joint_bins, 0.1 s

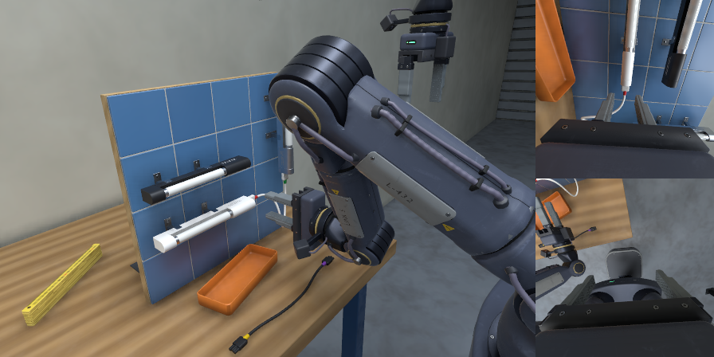R joints -51 19 -13 79 -11 95 39, 375 -34 355, 0 0 -100, 0 -100 0, 110. L joints 13 47 14 129 3 -89 59, 553 208 149, 99 14 0, 0 0 100, 36. Torso joints 523. Camera 40 627 469, 73 -58 -36, -64 -77 -5

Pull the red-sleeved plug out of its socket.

128 128 128 128 128 128 128 255 128 128 128 120 128 135 128 73 128
